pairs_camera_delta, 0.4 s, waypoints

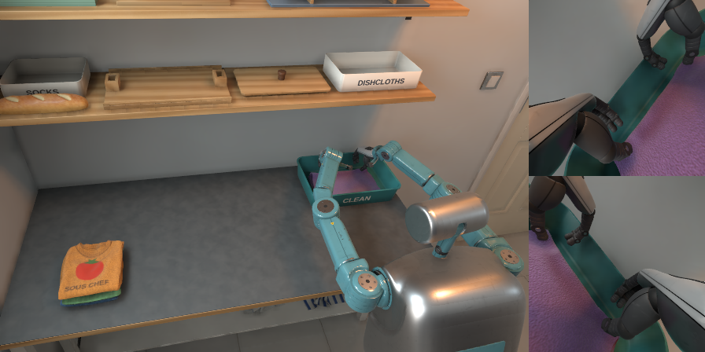R 431 -51 1802, -11 63 77, -43 -73 53, 31, tips 15 24 124, 21 70 126, 4 70 125. L 260 -32 1763, -11 63 77, -2 78 -63, 32, tips 15 -23 124, 21 -70 126, 4 -70 125. Base. Camera 1950, 7 -76 -64

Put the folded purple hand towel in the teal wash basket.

R: position x=+19 y=-36 z=-64 rotation rx=-3.6 ry=+0.4 rz=-1.0 grip=-1 thumb thumb_x=+0 thumb_y=-1 thumb_z=+0 index index_x=+0 index_y=+1 index_z=+0 middle middle_x=+0 middle_y=+1 middle_z=+0 | L: position x=+2 y=-35 z=-65 rotation rx=-4.2 ry=+0.4 rz=-0.8 grip=-1 thumb thumb_x=+0 thumb_y=+1 thumb_z=+0 index index_x=+0 index_y=-1 index_z=+0 middle middle_x=+0 middle_y=-1 middle_z=+0 | base forward=+0 left=+0 turn_left=+0.0
